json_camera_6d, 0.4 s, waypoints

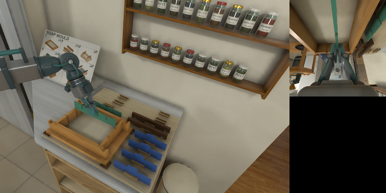R -227 63 726, 31 86 40, 42 -50 76, 3. Camera 639, 13 -79 -60
{"arm": {"position": [-0.227, 0.063, 0.726], "rotation": [-0.853, 0.063, 0.518, 0.423, -0.499, 0.757], "gripper": 0.003}}

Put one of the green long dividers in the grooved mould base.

{"arm": {"position": [-0.230, 0.086, 0.743], "rotation": [-0.852, 0.067, 0.519, 0.421, -0.502, 0.756], "gripper": 0.000}}
